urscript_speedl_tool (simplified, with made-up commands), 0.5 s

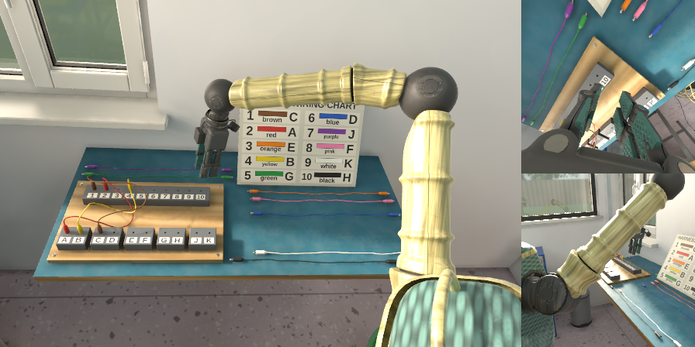R -85 756 800, -16 98 -12, 41 -4 -91, 32. Base. Camera 931, 7 69 72, 100 -10 0

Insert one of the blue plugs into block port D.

speedl(in_tool([0.220, 0.106, 0.095, 0.12, 0.15, 0.46]), a=5)
rq_move(182)
set_base([0.000, 0.000, 0.000])
